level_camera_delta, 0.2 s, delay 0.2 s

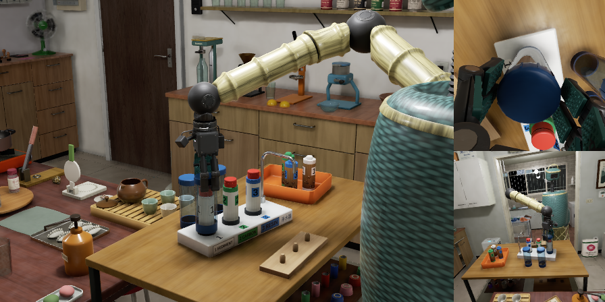R -61 534 1455, 1 100 0, -24 0 97, 71. Base. Camera 1616, 0 29 96, 100 1 0

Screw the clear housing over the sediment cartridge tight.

R500500499499401500500 B500500500
